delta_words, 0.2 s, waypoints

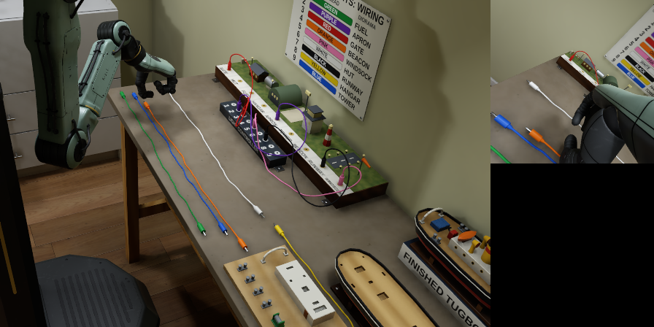R -177 856 1422, 4 100 -1, 86 -3 51, 10, tips 22 36 129, 24 77 130, 8 52 89, -13 49 80. Base. Camera 916, 6 60 79, 99 -10 0

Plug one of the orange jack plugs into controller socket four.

R left 19 down 9 away 12 tipaway 1 cw 2 tipleft 1 open 1t500500500i500499500m500500500r500499499 B500500500
